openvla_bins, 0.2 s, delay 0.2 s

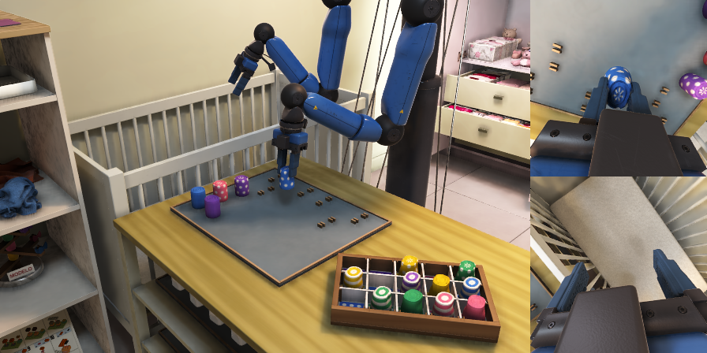R -114 -341 1937, -49 77 40, -21 -55 80, 94. L 65 -17 1532, -7 94 32, -79 -25 56, 31. Base. Camera 1555, -3 -90 -43

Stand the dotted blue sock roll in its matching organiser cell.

128 128 128 128 128 128 255 138 143 95 128 128 128 83 128 128 128
